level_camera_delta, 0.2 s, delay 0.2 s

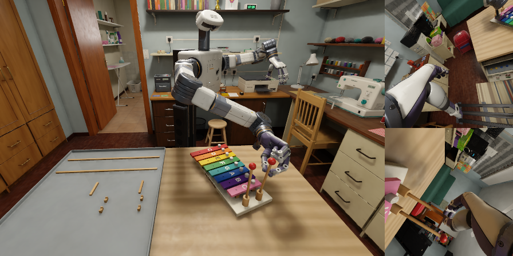R 237 362 421, -59 20 -78, 81 9 -58, 3, tips 15 37 124, 24 55 126, 6 55 126, -10 41 58, -22 41 52. L 513 224 1103, 0 100 0, -42 0 91, 96, tips 15 12 123, 21 -106 124, 4 -106 125, -13 -107 122, -28 -104 102. Base. Camera 533, 0 45 89, 100 1 0

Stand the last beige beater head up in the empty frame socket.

R505504524480500504497t501508498i499497499m500496498r500500500l501499501 L500500500 B500500500
